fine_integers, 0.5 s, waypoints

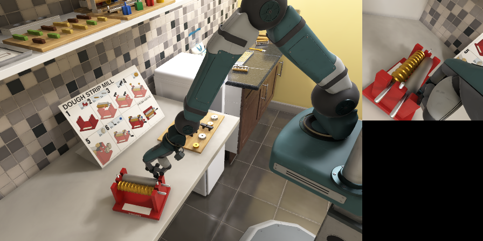R 422 393 951, -11 14 -98, 85 52 -3, 0, tips 21 44 80, 18 40 122, 6 44 74. Base. Camera -51 699 1585, 59 -55 -59, -72 -69 -8
42213,39345,95082,-14575,-25914,-954,0,2084,4368,8035,1848,4048,12172,600,4379,7449,0,0,0

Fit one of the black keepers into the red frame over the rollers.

42393,39140,95102,-14690,-25853,-962,0,2082,4401,8041,2231,2531,11271,599,4380,7441,-14,0,21
